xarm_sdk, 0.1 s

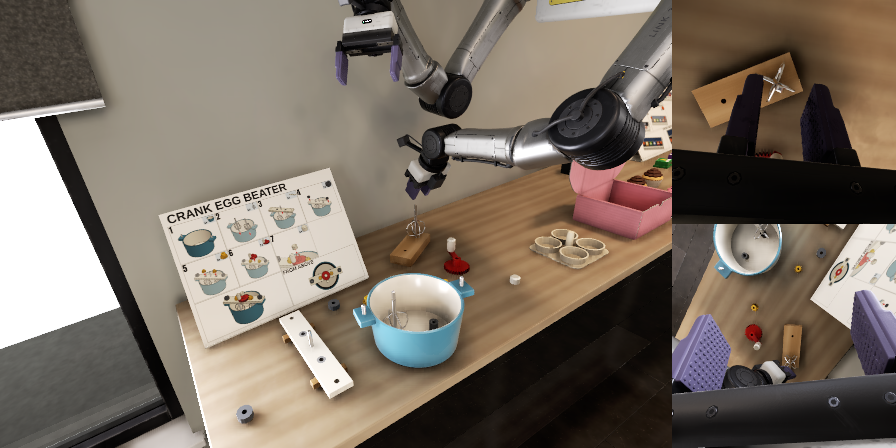R 525 -48 494, 28 41 -87, 83 -56 0, 94. L 362 -184 176, 13 -52 -84, -97 -24 0, 32. Base. Camera 765 680 555, -17 -88 -44, -96 24 -11
right.set_servo_cartesian([525.4, -48.2, 494.3, 179.8, -30.0, 56.3])
right.set_gripper_position(850)
left.set_servo_cartesian([361.5, -184.3, 176.1, -180.0, -32.4, -76.3])
left.set_gripper_position(289)
base.move(0.0, 0.0, 0.0)

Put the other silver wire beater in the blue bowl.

right.set_servo_cartesian([525.5, -48.1, 494.3, 179.9, -30.0, 56.3])
left.set_servo_cartesian([361.7, -186.6, 172.1, -180.0, -32.4, -76.1])
base.move(-0.1, 0.0, 0.0)
